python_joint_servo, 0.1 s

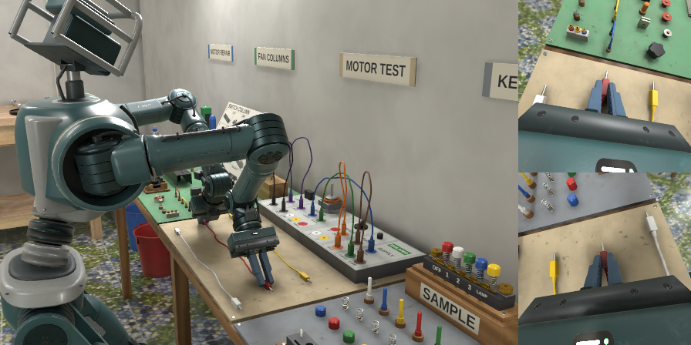R joints 99 14 -133 105 86 -94 -3, 383 -215 16, 1 -71 -71, -100 -2 1, 11. L joints 97 19 -130 107 83 -97 -2, 378 230 16, -1 71 -71, 100 1 0, 11. Torso joints 360. Base. Camera -63 -1224 572, 38 89 -26, 92 -40 -1
right.servo_j([1.731, 0.251, -2.320, 1.833, 1.510, -1.632, -0.049])
right.gripper.move(0.011)
left.servo_j([1.687, 0.340, -2.267, 1.864, 1.453, -1.694, -0.034])
left.gripper.move(0.011)
torso.move(0.360)
base.move(0.000, 0.000, 0.000)

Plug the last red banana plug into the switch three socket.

right.servo_j([1.789, 0.292, -2.284, 1.885, 1.538, -1.649, -0.031])
right.gripper.move(0.000)
left.servo_j([1.743, 0.379, -2.233, 1.916, 1.483, -1.713, -0.036])
left.gripper.move(0.000)
